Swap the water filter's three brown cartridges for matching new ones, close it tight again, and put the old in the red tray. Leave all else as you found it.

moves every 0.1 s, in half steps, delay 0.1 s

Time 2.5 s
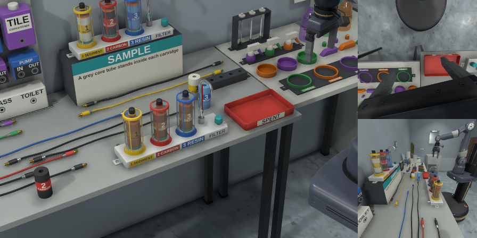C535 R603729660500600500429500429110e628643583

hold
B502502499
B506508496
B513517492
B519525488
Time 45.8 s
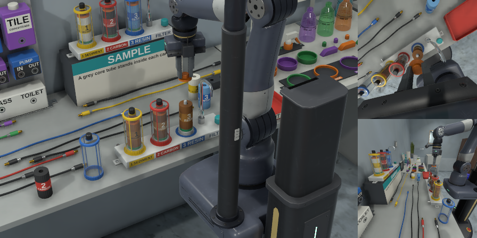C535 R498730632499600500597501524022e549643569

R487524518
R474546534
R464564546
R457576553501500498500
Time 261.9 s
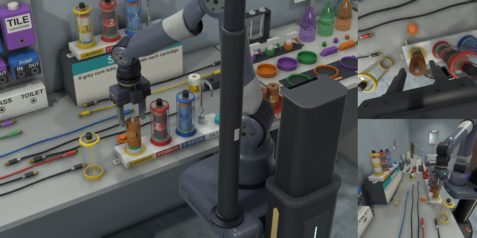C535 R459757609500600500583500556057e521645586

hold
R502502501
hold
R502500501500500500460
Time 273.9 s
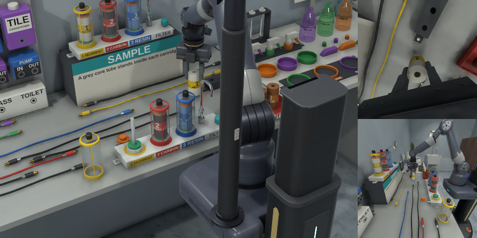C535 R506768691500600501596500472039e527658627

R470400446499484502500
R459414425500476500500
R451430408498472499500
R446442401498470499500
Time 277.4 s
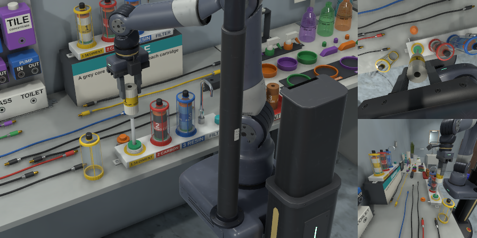C535 R459734609500600500582500557039e534643581

R502526501
R503518499
R503508499
R502502501
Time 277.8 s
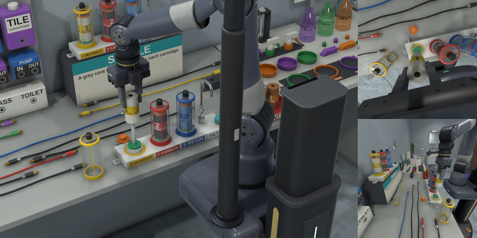C535 R459740609500600500583500556039e531643582

hold
hold
R502508501
R502522501
R502538501
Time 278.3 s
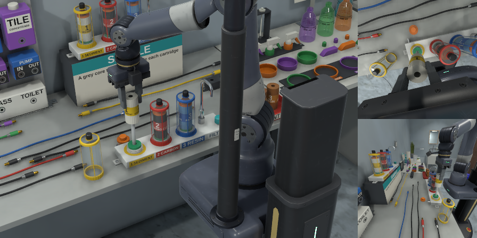C535 R459741609500600500583500556039e531643582

R502550501
R502554501
R503554499
R503550499
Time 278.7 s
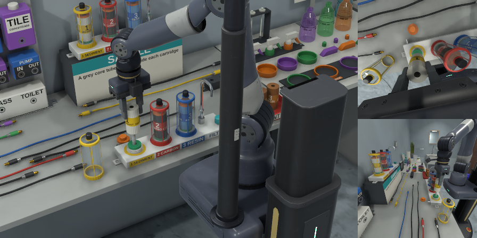C535 R459751609500600500583500556039e525644584

R502546501
R502532501
R502518501
R500508500
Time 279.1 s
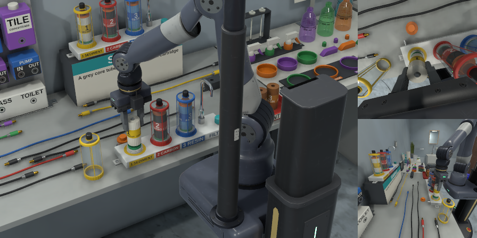C535 R459761609500600500583500556039e519646586

hold
hold
R503498499
hold
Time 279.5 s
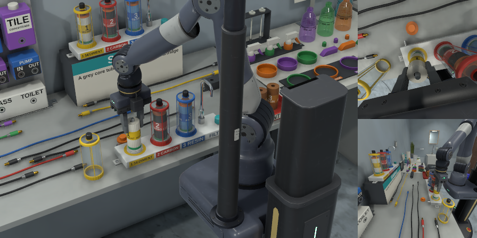C535 R459762609500600500583500556039e519646587

hold
R502500501
hold
hold
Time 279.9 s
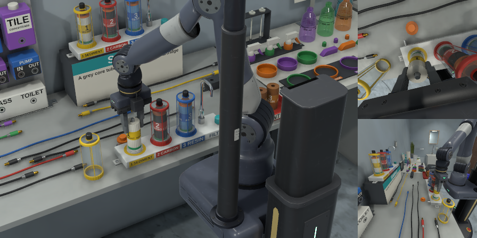C535 R459762609500600500583500556039e519646586

R502500501500500500518
hold
hold
hold
R503496499
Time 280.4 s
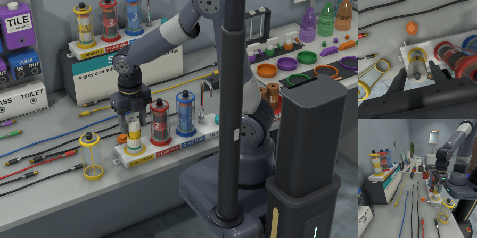C535 R459762609500600500583500556057e519646587

R503484499
R500466500
R500442504
R496428510500502500495
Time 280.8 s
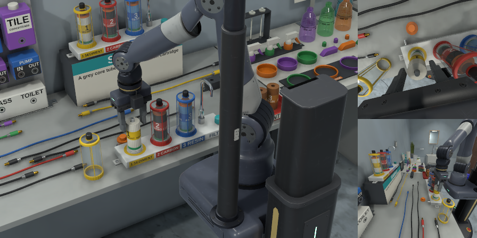C535 R459759609500600500583500556057e521645586

R490444524500506500500
R480478539500508500492
R473520554500510500500
R468554563500512500495
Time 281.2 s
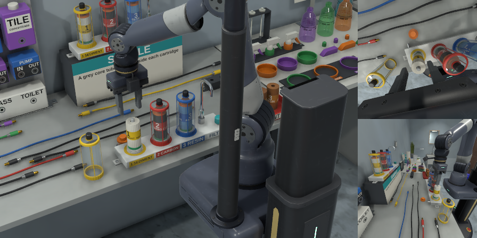C535 R456748614500600500585500553046e524645585

R469578561500512500500
R473590551500510500500
R482594533502506501500
R490592520502504501500
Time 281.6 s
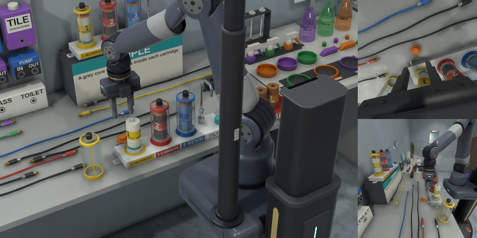C535 R450763627500600500589500546041e508651596

R496570510
R501542503
R503516499
R503504499
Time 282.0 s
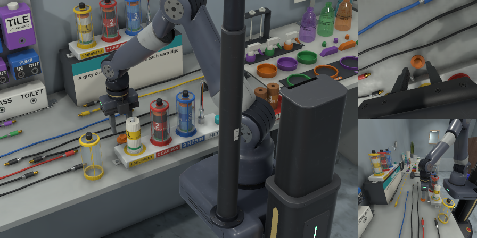C535 R448779629500600500590500544041e499657602

hold
hold
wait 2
R502512501
R502526501
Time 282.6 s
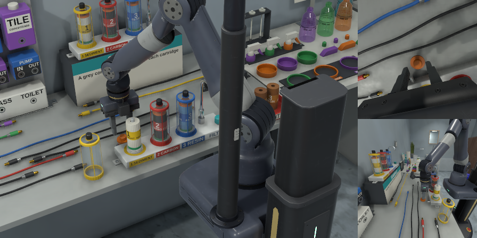C535 R448780629500600500590500544041e499658602

R503530499
R501526498
R503518499
R502506501
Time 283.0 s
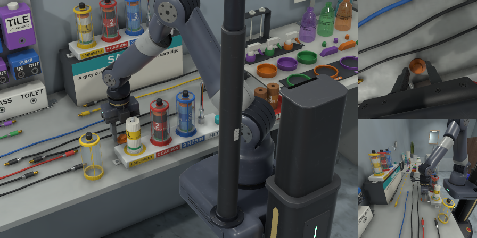C535 R448787629500600500590500544041e495660604

hold
R503498499499502502460
hold
R502498501500500500500
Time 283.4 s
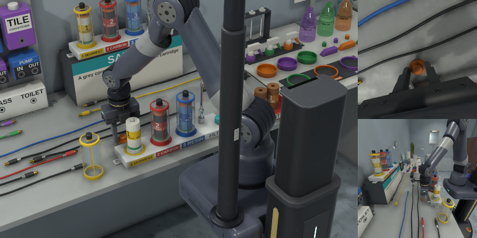C535 R448787629500600500590500544032e495661604

hold
hold
hold
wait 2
R503480499
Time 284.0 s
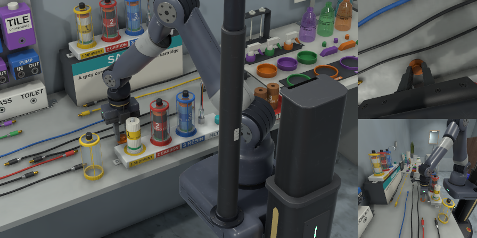C535 R448787630500600500590500544023e495661604

R503458499
R503426495
R506400490500498500500
R513386480500496500500
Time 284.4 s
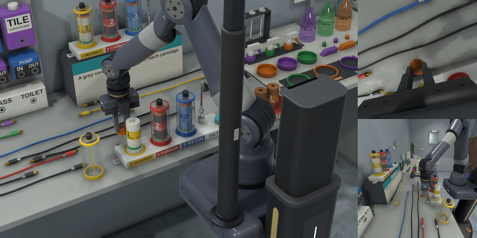C535 R448775629500600500590500544023e500657601

R519384469500494500500
R526390455498490499500
R531396446498488499500
R534404441500488500500
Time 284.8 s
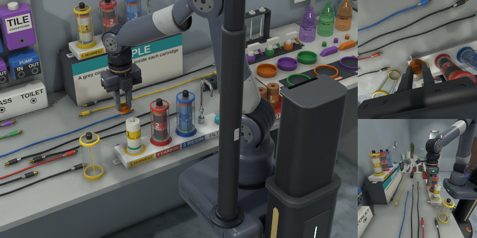C535 R452750621500600500587500549023e516647591

R534412441500488500500
R526436455498490499500
R515460472
R507482488498498499500
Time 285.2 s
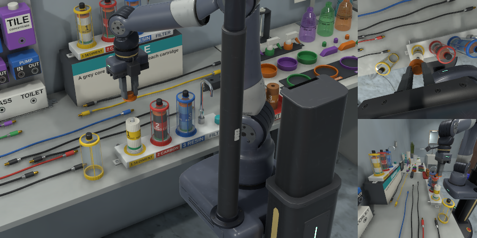C535 R458733610499600500583500556023e532643581

hold
hold
hold
hold
R502512501
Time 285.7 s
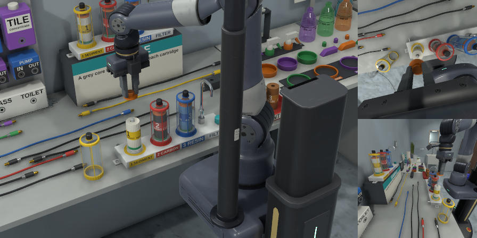C535 R459732609500600500583500556023e534643581

R502526501
R502550501
R502568501
R502568501
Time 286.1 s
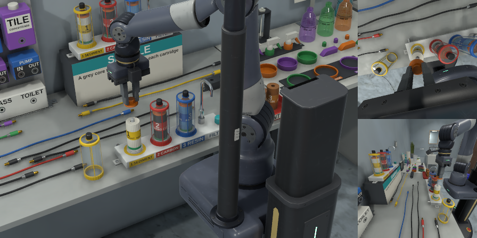C535 R459740609500600500583500556023e532643582

R503554499
R501538498
R500522500
R502516501
